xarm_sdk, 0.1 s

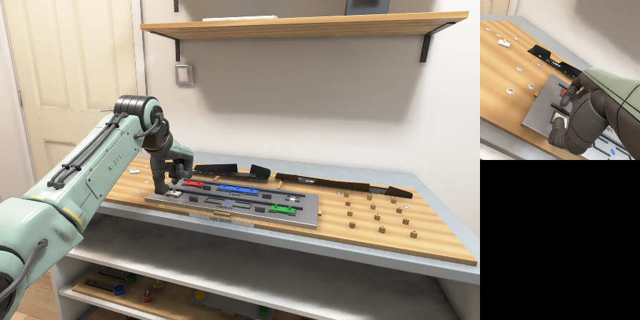R 393 298 41, 6 14 -99, 79 60 13, 14, tips 22 34 128, 23 81 132, 8 53 77, -14 50 68. Base. Camera 157 -350 312, 55 79 -27, 82 -57 3
arm.set_servo_cartesian([392.6, 298.3, 41.5, 172.5, -4.0, 127.9])
arm.set_gripper_position(103)
arm.move_thumb(21.7, 34.2, 128.4)
arm.move_index(22.6, 81.4, 131.7)
arm.move_middle(8.3, 53.3, 76.7)
arm.move_ring(-13.6, 50.5, 68.4)
base.move(0.0, 0.0, 0.0)

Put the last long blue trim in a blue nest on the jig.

arm.set_servo_cartesian([361.9, 330.7, 43.0, 172.7, -3.8, 128.2])
arm.set_gripper_position(95)
arm.move_thumb(21.8, 34.2, 128.4)
arm.move_index(22.7, 79.6, 131.0)
arm.move_middle(8.3, 51.7, 86.1)
arm.move_ring(-13.6, 48.3, 76.3)
